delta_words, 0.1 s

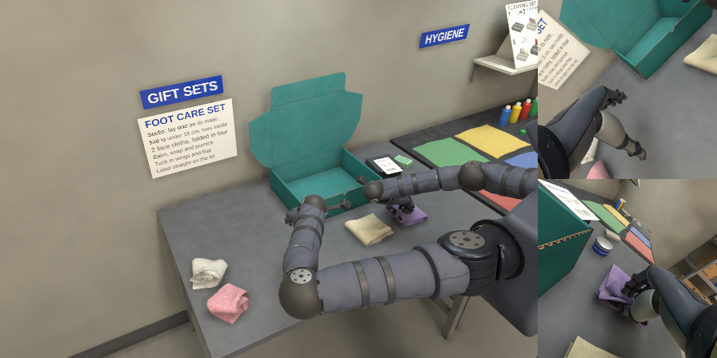R 465 972 1129, 25 96 12, 86 -28 43, 18, tips 15 31 124, 21 63 125, 4 64 125, -12 64 122, -28 66 110. L 84 845 877, 0 100 0, 25 0 -97, 96, tips 15 13 123, 21 -106 124, 4 -106 125, -13 -107 121, -27 -101 104. Base. Camera 1809, -2 58 81, 100 3 0

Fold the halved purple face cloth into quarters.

R left 2 near 1 tipnear 1 tipleft 2 open 8t500494500i500504501m500504500r500504500l500503500 L right 0t500500500i500500500m500499499r500500500l499497498 B500500500
